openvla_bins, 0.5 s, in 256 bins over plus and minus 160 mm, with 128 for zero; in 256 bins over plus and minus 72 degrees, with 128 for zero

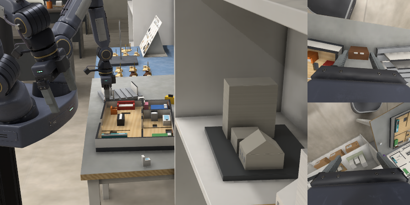R -245 -15 1180, 25 85 46, 23 -51 83, 110. L -223 -18 2068, 2 94 33, -15 -32 93, 67. Base. Camera 709, -2 -94 -33

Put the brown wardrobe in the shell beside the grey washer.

128 128 128 128 128 128 255 128 124 127 128 128 128 114 128 128 128
